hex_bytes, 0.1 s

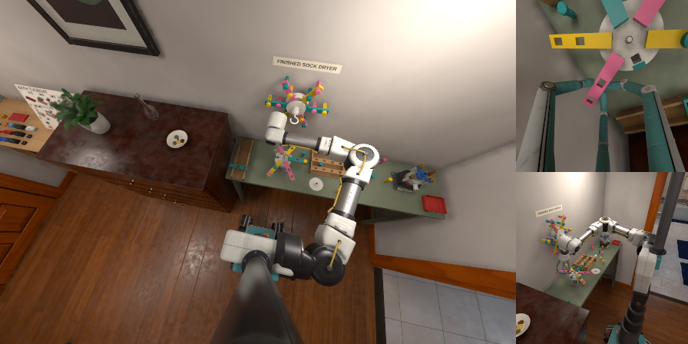R 116 921 537, 11 98 19, -94 17 -30, 21, tips 0 -22 199, 10 10 197, -10 10 197. Base. Camera 1853, 0 93 36, 100 0 0

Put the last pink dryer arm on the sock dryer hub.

804804819800800800F83800800800800800800800800800800800800
